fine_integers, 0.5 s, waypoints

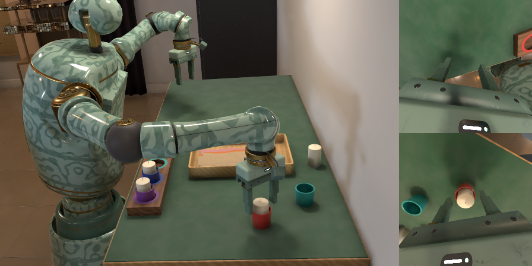R 595 -438 864, -1 0 -100, -85 -53 1, 64. L 388 257 958, -1 -1 -100, -60 -80 1, 64. Base. Camera 507 -1266 1467, -5 90 -44, 100 2 -8
59496,-43842,86381,27437,-15245,-118,6380,38759,25724,95839,29724,-9826,-106,6431,0,0,0

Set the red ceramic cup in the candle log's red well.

59491,-43840,85523,27439,-15246,-112,6380,38751,25718,95843,29725,-9827,-106,6431,-6,-19,-4
